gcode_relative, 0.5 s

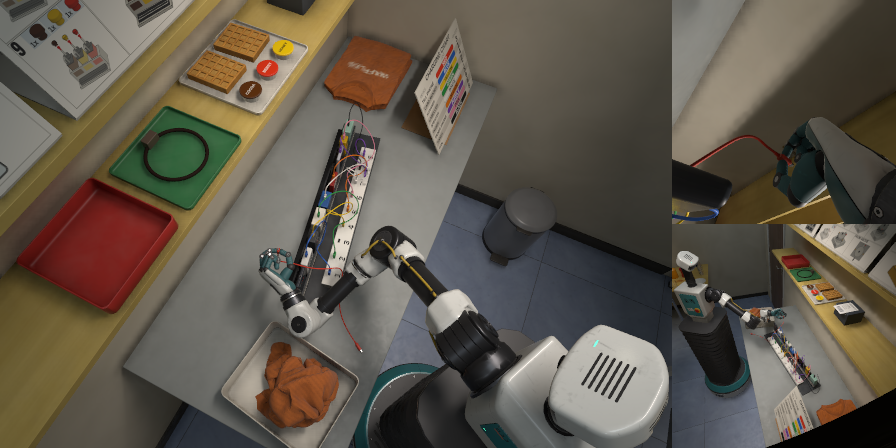R 165 -685 237, -69 -71 15, 73 -67 13, 0, tips 19 36 107, 19 54 108, 7 44 65, -10 42 58, -22 41 53. Base. Camera 339 -206 1352, -28 -36 -89, -81 59 2

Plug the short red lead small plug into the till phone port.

G91 G1 X42.1 Y6.8 Z-0.2 A-0.1 B0.0 C3.5 S0.0
M100 (base) -2.1 4.3 -3.2
